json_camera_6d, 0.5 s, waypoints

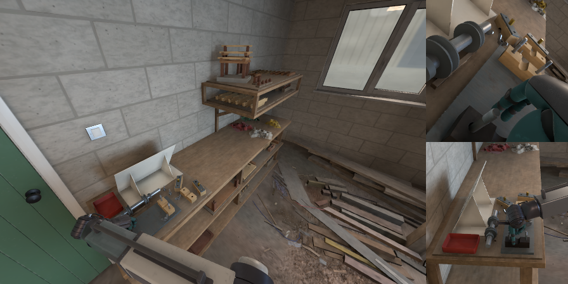R -455 460 800, 0 85 53, 66 -40 64, 63, tips 15 8 122, 24 85 123, 6 86 123, -9 31 78, -18 32 70. Base. Camera 1684, 0 -85 -53
{"arm": {"position": [-0.455, 0.460, 0.800], "rotation": [-0.752, -0.352, 0.558, 0.659, -0.399, 0.637], "gripper": 0.063, "thumb": [0.015, 0.008, 0.122], "index": [0.024, 0.085, 0.123], "middle": [0.006, 0.086, 0.123], "ring": [-0.009, 0.031, 0.078], "little": [-0.018, 0.032, 0.070]}, "base": [0.000, 0.000, 0.000]}

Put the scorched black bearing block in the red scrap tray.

{"arm": {"position": [-0.456, 0.476, 0.810], "rotation": [-0.746, -0.356, 0.563, 0.666, -0.397, 0.632], "gripper": 0.026, "thumb": [0.015, 0.015, 0.122], "index": [0.024, 0.066, 0.123], "middle": [0.006, 0.065, 0.123], "ring": [-0.008, 0.031, 0.077], "little": [-0.018, 0.033, 0.070]}, "base": [0.000, 0.000, 0.000]}
